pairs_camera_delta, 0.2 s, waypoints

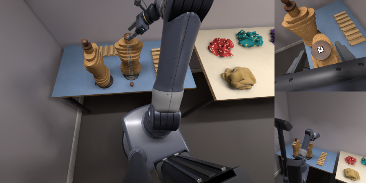R -46 -345 667, -73 26 63, 4 -90 43, 77. Base. Camera 876, 0 -42 -91

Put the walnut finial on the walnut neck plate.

position x=+20 y=-8 z=-18 rotation rx=+0.0 ry=+0.1 rz=+0.3 grip=-16 | base forward=+0 left=-1 turn_left=+0.0
